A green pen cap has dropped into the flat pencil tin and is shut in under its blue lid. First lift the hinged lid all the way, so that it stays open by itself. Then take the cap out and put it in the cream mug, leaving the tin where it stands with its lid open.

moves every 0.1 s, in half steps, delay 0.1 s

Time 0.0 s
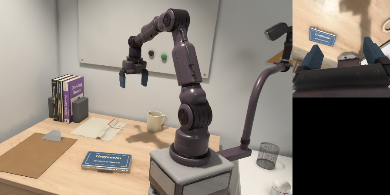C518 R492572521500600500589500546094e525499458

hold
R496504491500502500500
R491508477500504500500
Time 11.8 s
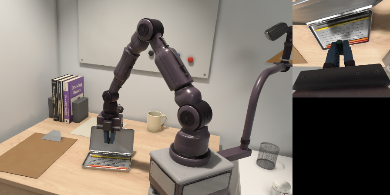C518 R472618481500600500599500489013e507506457

R546462579
R552482586
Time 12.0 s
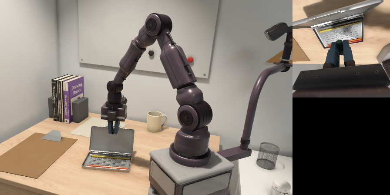C518 R477609489500600500599500489013e515503458

R552496590
R552500590
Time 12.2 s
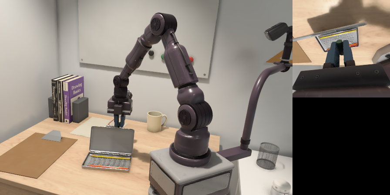C518 R482608496500600500599500489013e516503460

R554500589
R554500589
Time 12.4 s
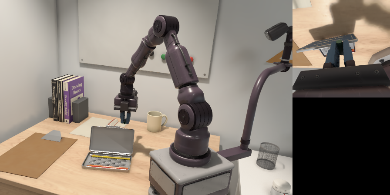C518 R487608506500600500599500489013e519505465

R554500589
R552502590
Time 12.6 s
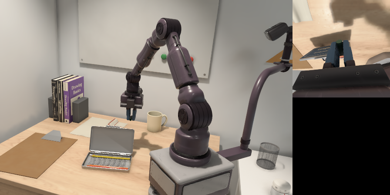C518 R493608515500600500599500489013e521507469

R552502590
R552500590
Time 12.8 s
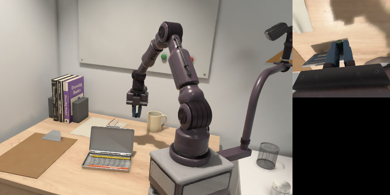C518 R500608528500600500599500489013e525512477

R552500590
R552502590
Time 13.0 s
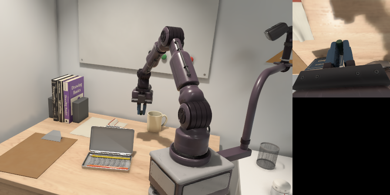C518 R504608535500600500599500489013e526514479

R554502589
R552504588
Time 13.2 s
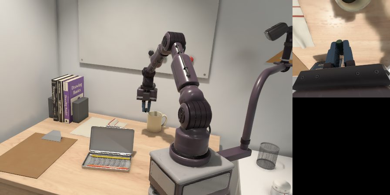C518 R510609544500600500599500489013e528519484

R546516579
R539528564
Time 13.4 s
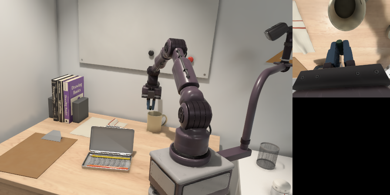C518 R515609554500600500599500489013e531526489

R524536540
R510538520
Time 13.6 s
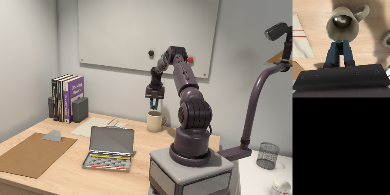C518 R520612561500600500599500489013e533533493

R504524507
R500508502
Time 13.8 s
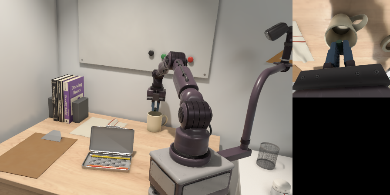C518 R521616563500600500599500489013e533538495

hold
hold
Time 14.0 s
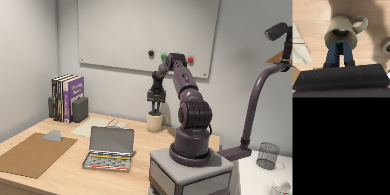C518 R521617564500600500599500489013e533538495

hold
R500516500
R500534500
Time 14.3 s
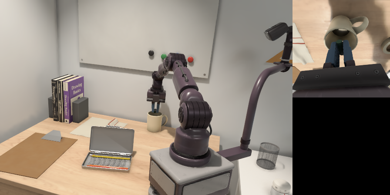C518 R521617564500600500599500489013e533538495

R500546500
R498548502
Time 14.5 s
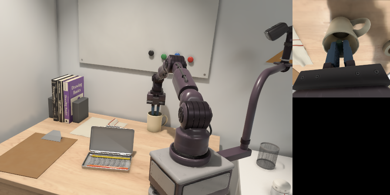C518 R521621564500600500599500489013e533540496

R498546502
R498542500
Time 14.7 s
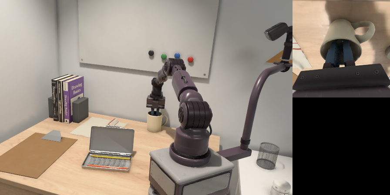C518 R521627564500600500599500489013e532544497

R500536500
R500530500
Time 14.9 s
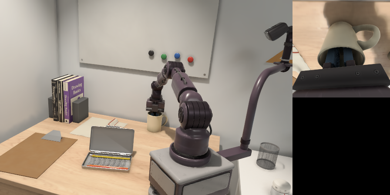C518 R521631564500600500599500489013e532547498

R500518500
hold
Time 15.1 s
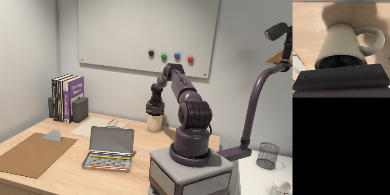C518 R521634564500600500599500489013e532549498

hold
R500500500500500500510
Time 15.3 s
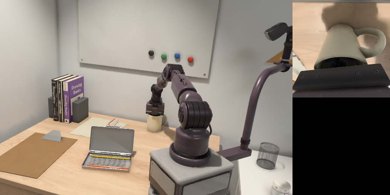C518 R521634564500600500599500489013e532550499

R500500500500500500506
R500498500
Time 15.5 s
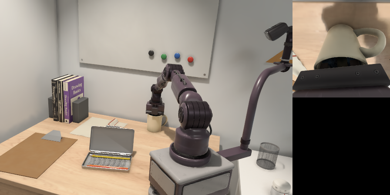C518 R521634564500600500599500489023e532549499

R500484500
R500464500
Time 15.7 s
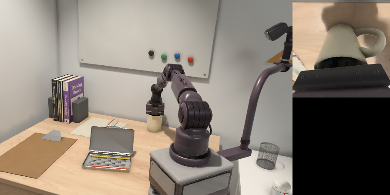C518 R521634564500600500599500489019e532549499

R500442500
R500426498
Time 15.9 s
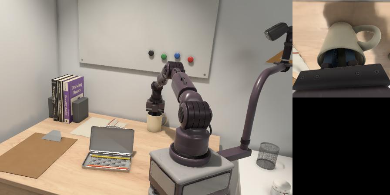C518 R521629564500600500599500489019e532547498

R501418496
R502418491
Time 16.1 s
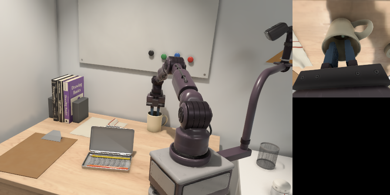C518 R521621564500600501599500489019e532542497

R503424483
R503432475
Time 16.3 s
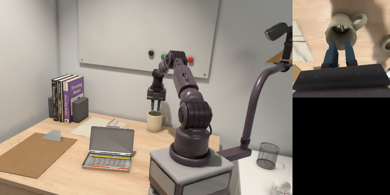C518 R521612562500600501599500489019e533536494

R503448475
R504464481
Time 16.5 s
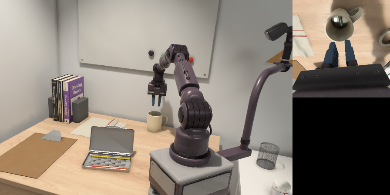C518 R521605560500600501599500489019e533529491

R502482489e511484492
hold
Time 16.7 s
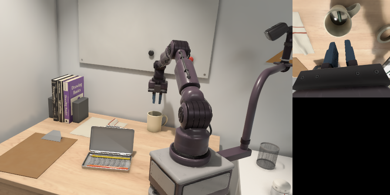C518 R522602558500600501599500489019e534525489

hold
hold
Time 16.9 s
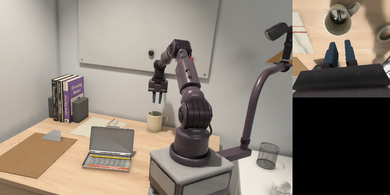C518 R522602558500600500599500489019e535525489

hold
hold
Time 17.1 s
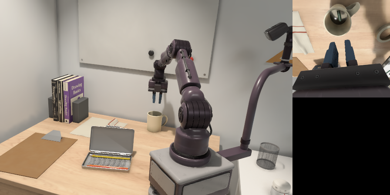C518 R522602558500600500599500489019e535525489

hold
hold
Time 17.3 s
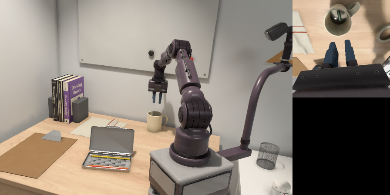C518 R522602558500600500599500489019e535525489

hold
hold
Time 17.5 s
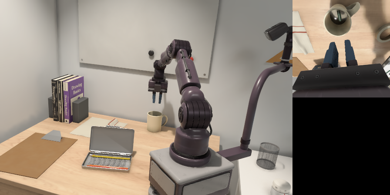C518 R522602558500600500599500489019e535525489

done
